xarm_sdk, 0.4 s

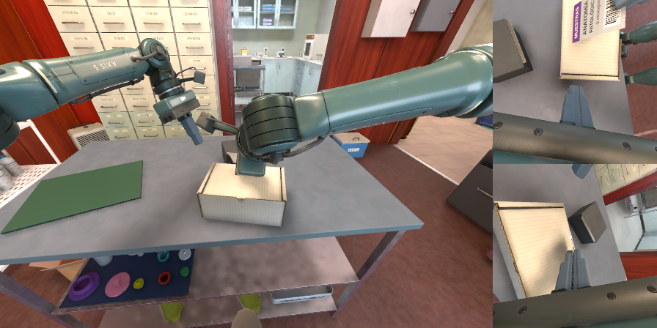R 479 6 188, 75 17 -64, 66 -10 75, 0. L 559 133 185, -13 -39 -91, -96 29 1, 0. Base. Head 0 34. Camera 118 0 406, 83 0 -57, 0 -100 0
right.set_servo_cartesian([478.6, 6.5, 187.8, 130.5, -10.6, 93.9])
right.set_gripper_position(2)
left.set_servo_cartesian([558.7, 133.0, 184.9, 179.3, -24.0, -106.8])
left.set_gripper_position(0)
base.move(0.0, 0.0, 0.0)
head.move(0.0, 34.4)

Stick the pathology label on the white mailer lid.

right.set_servo_cartesian([477.2, 6.8, 174.2, 130.6, -10.5, 93.4])
right.set_gripper_position(25)
left.set_servo_cartesian([558.7, 132.1, 184.9, 179.3, -24.0, -106.8])
